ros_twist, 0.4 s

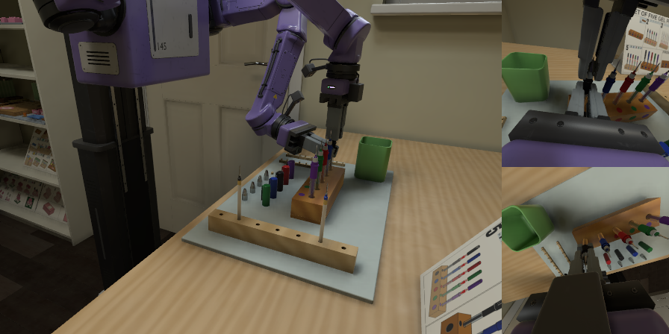R 532 18 138, 0 0 -100, -23 -97 0, 12. L 527 19 94, 93 -30 -21, -30 -95 0, 12. Base. Camera 630 -701 333, -36 86 -37, 92 39 2

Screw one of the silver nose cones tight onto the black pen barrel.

right_twist: {linear: {x: 0.000, y: 0.000, z: 0.000}, angular: {x: 0.00, y: 0.00, z: -0.70}}
right_gripper: {position: 0.000}
left_twist: {linear: {x: 0.000, y: 0.000, z: 0.000}, angular: {x: 0.00, y: 0.00, z: 0.00}}
left_gripper: {position: 0.000}
cmd_vel: {linear: {x: 0.000, y: 0.000}, angular: {z: 0.000}}
